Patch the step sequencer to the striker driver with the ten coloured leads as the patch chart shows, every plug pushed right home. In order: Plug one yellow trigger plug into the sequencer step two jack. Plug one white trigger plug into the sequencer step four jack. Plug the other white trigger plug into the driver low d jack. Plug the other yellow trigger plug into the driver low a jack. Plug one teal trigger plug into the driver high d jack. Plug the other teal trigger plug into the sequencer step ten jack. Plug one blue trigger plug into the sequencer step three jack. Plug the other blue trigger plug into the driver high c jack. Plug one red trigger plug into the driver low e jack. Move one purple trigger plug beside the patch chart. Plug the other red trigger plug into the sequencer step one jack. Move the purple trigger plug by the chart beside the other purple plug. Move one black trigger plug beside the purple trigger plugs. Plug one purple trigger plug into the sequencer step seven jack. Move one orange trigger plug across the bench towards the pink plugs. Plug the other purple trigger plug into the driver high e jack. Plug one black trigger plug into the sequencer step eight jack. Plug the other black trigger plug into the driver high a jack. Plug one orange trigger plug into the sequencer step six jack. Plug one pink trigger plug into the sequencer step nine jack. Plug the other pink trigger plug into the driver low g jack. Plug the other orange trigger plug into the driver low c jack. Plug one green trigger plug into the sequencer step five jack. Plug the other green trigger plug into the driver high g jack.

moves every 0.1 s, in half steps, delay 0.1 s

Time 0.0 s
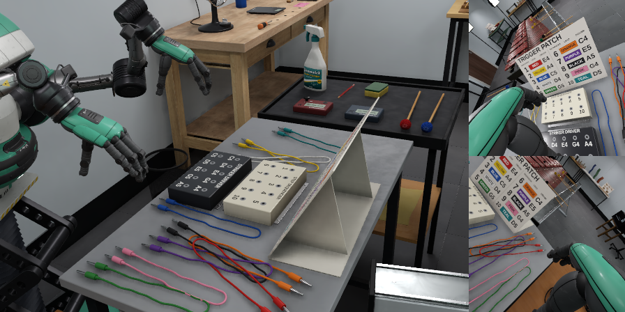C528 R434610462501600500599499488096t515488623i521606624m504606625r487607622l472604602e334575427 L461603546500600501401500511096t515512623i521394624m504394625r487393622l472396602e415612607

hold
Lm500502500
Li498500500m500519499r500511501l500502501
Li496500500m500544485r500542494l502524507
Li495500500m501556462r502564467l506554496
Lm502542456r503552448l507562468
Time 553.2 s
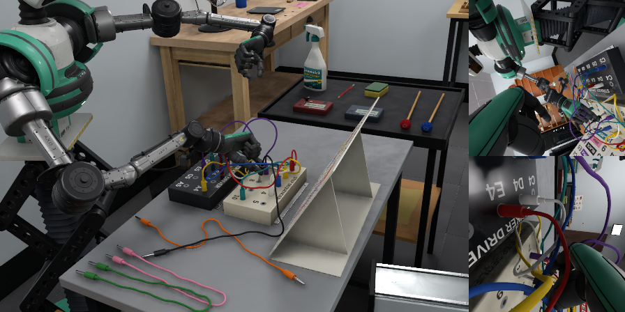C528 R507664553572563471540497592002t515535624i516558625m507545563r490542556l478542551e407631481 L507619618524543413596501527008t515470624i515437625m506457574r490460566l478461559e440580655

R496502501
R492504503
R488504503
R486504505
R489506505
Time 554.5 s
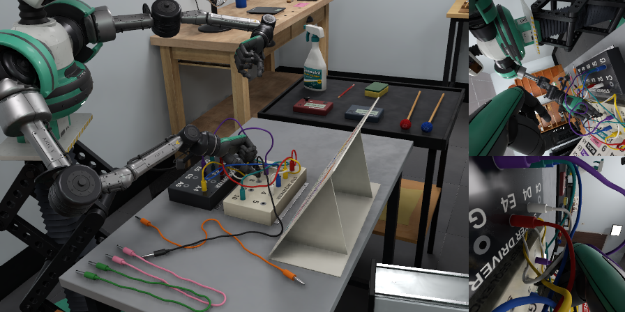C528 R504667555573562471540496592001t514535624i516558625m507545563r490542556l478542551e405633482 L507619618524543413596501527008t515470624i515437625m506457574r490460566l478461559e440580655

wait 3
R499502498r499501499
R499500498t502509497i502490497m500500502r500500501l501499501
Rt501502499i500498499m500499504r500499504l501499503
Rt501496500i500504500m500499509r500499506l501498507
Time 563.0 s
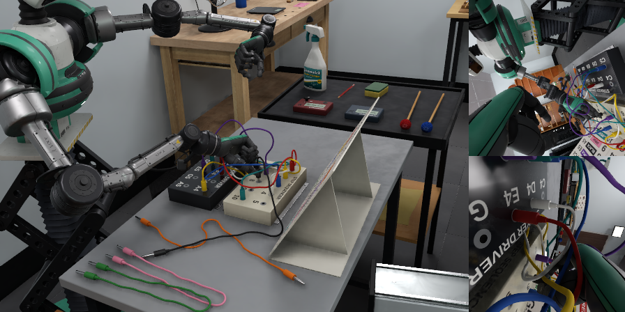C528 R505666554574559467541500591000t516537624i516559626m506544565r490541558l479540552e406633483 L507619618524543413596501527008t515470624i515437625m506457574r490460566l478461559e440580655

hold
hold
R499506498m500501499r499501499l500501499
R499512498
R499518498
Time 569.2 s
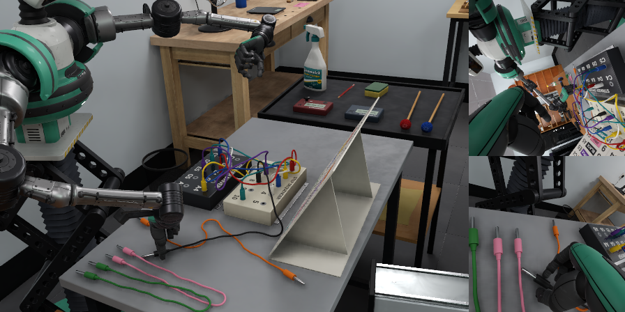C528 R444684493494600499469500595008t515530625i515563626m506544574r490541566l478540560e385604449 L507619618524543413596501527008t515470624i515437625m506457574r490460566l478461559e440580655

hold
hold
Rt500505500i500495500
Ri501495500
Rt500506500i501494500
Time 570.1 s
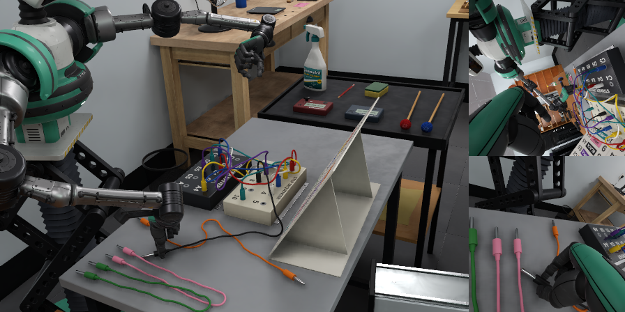C528 R444684493494600499469499595002t515535625i515560627m506544574r490541566l478540560e385604449 L507619618524543413596501527008t515470624i515437625m506457574r490460566l478461559e440580655

Rt502515495i503485494
Rm500500497r500500497
Rt502515495m500500497r500500497l501500498
Ri502486495m500500497l501500498
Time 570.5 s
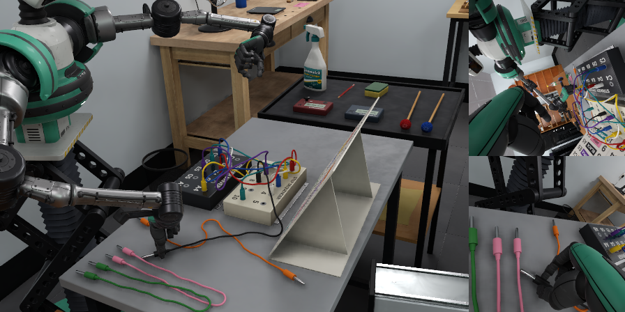C528 R444684493495600498469500595001t515535624i516558625m506544571r490541562l479540557e385604449 L507619618524543413596501527008t515470624i515437625m506457574r490460566l478461559e440580655

Rm500500497r500500497l500500498
R501504497499500506500m500500497l500500498
R504504499494500516500e525512512
R506504501491500526500m500500497r500501497l500501498
R508504502488500532500
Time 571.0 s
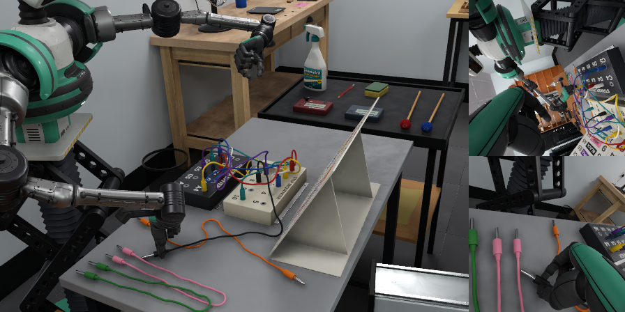C528 R444684493490599497469500595001t515535624i516558626m506544567r490540559l479540554e387605450 L507619618524543413596501527008t515470624i515437625m506457574r490460566l478461559e440580655

R508504502487500538500
R509504503485500539500m500501498r500501499l500501499
R509506503485500539500
R508506502487498538500
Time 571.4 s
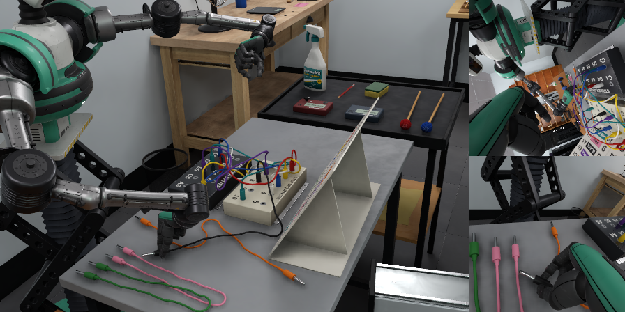C528 R445684493466594489469500595001t515535624i516559626m506544564r490541557l478541552e397612456 L507619618524543413596501527008t515470624i515437625m506457574r490460566l478461559e440580655

R508508502487498538500m500500499r499501499l500501499
R508508502485500539500
R508508502486500536500
R507508500487500531500
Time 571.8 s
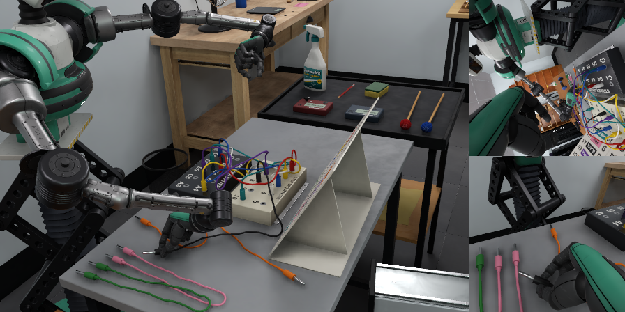C528 R445684494440577481469499595001t516535624i516559626m507545563r490542556l478542551e412618470 L507619618524543413596501527008t515470624i515437625m506457574r490460566l478461559e440580655

R506506501490500521500
hold
hold
hold
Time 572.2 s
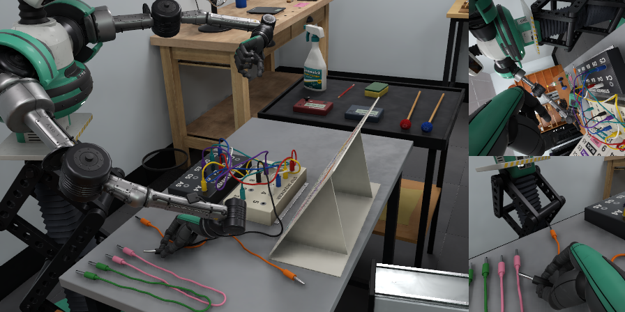C528 R446684494431568478469500595001t516535624i516559626m507545563r490543556l478542551e416619475 L507619618524543413596501527008t515470624i515437625m506457574r490460566l478461559e440580655

hold
hold
hold
hold
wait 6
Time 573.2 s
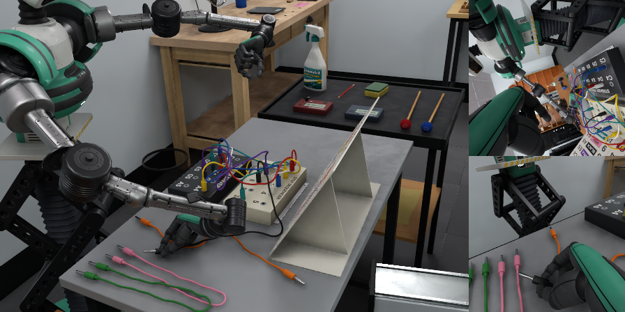C528 R446684494431569478469500595001t516535624i516559626m507545563r490543556l478542551e416619475 L507619618524543413596501527008t515470624i515437625m506457574r490460566l478461559e440580655

hold
hold
hold
hold
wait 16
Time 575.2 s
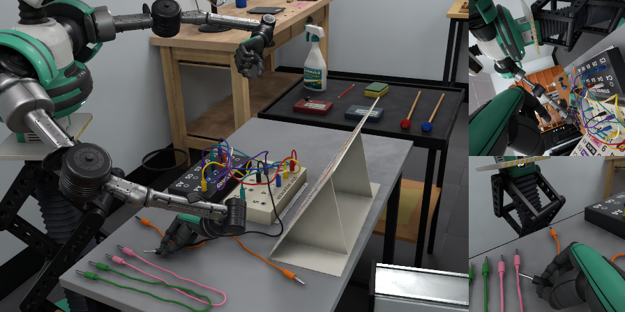C528 R446684494431569478469500595001t516535624i516559626m507545563r490543556l478542551e416619475 L507619618524543413596501527008t515470624i515437625m506457574r490460566l478461559e440580655

hold
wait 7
R499498498
R499492498e502492492
R499476498e502480482
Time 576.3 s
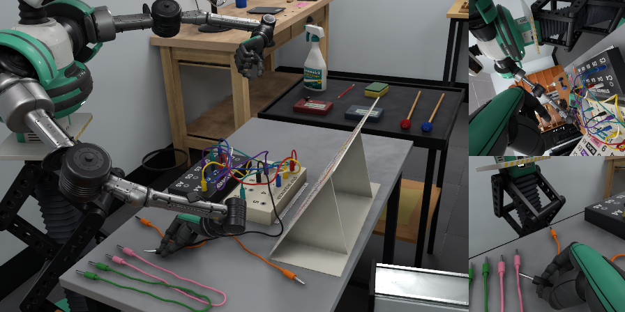C528 R446684494431569477469500595001t516535624i516559626m507545563r490543556l478542551e416618474 L507619618524543413596501527008t515470624i515437625m506457574r490460566l478461559e440580655

R501458502502500499500e499468470
R501442509503502491500e486462454
R500436517506504481500e470462445
R500430522511506473500e460462442
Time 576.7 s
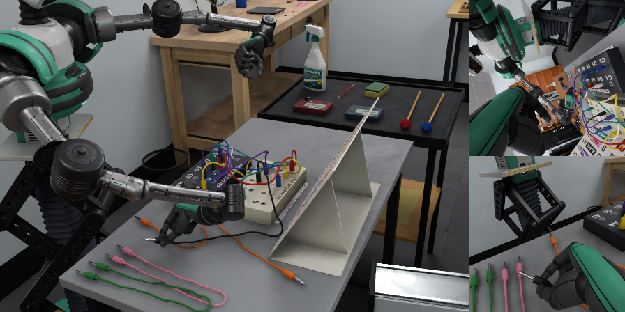C528 R446675495434572478469500595001t516535624i516559626m507545563r490543556l478542551e414613469 L507620618524543413596501527008t515470624i515437625m506457574r490460566l478461559e440580655

R501430526513506469500
R500430529512508468500
R500430529512508465500
R500432529512508465500
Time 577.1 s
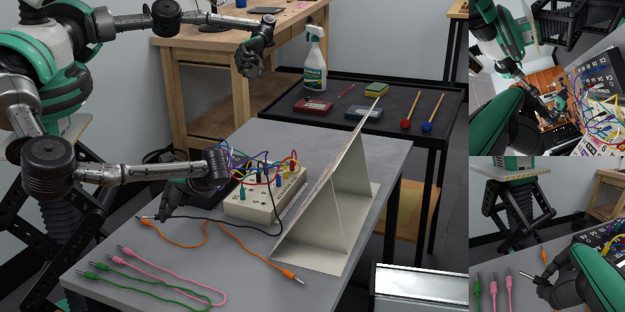C528 R447661501452587487473500596001t516535624i516559626m507545563r490543556l478542551e406605458 L507619618524543413596501527008t515470624i515437625m506457574r490460566l478461559e440580655

R500436532512508465500
R500448536511508466500
R501464540511508466500
R503480547511508466500
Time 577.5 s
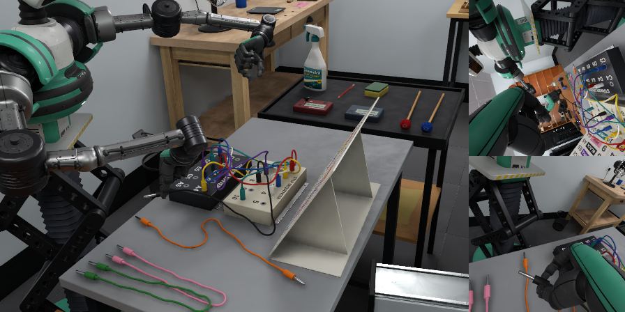C528 R448650508475597496478499598001t516535624i516559626m507545563r490543556l478542551e397598450 L507619618524543413596501527008t515470624i515437625m506457574r490460566l478461559e440580655

R503488551510508464500
R505494553510508464500
R503494554510506464500
R503496554510506464500
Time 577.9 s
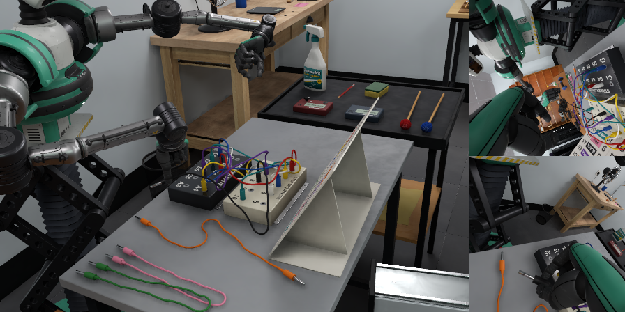C528 R450647520503600503483498599001t516535624i516559626m507545563r490543556l478542551e389594447 L507619618524543413596501527008t515470624i515437625m506457574r490460566l478461559e440580655

R503496554507508464500
R503496554507508464500
R504496555507508464500
R504498555507508464500
